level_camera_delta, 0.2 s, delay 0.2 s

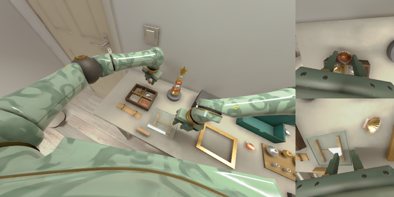R 156 495 164, -21 97 10, 89 23 -40, 33. L 15 480 453, -10 97 20, 74 21 -64, 41. Base. Camera 552, 0 84 55, 100 0 0

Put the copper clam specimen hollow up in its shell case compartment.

R500500500 L494498476482561510497 B500500500
